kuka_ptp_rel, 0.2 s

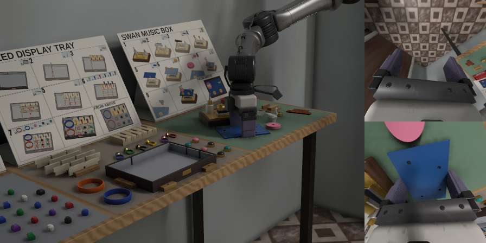R joints 50 58 -54 59 73 -80 -115, 537 -588 13, 0 0 -100, 93 36 0, 89. L joints 88 10 -83 91 88 -97 81, 497 -47 232, 0 0 -100, 0 -100 0, 94. Torso joints 369. Base. Camera 1998 -544 479, -95 -14 -29, -14 99 -3

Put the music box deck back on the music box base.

R: PTP_REL {A1 1.13, A2 1.48, A3 0.58, A4 2.50, A5 0.27, A6 -2.39, A7 0.99}
R: GRIP(79.0)
